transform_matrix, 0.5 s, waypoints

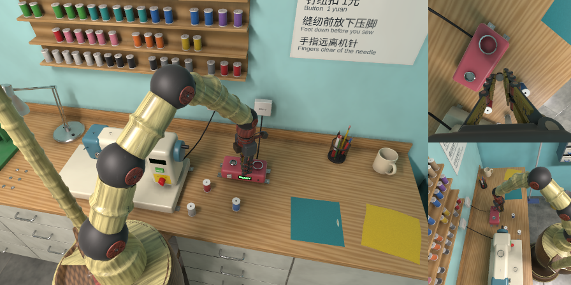R 618 135 118, -1 -2 -100, -15 -99 2, 19. Camera 101 -514 1126, 35 61 -71, 84 -54 -5
matrix: 0.989 -0.151 -0.005 0.618 -0.151 -0.988 -0.015 0.135 -0.003 0.016 -1.000 0.118; gripper: 0.019

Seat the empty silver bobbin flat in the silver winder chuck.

matrix: 1.000 -0.007 -0.008 0.621 -0.007 -1.000 -0.010 0.222 -0.008 0.010 -1.000 0.123; gripper: 0.014
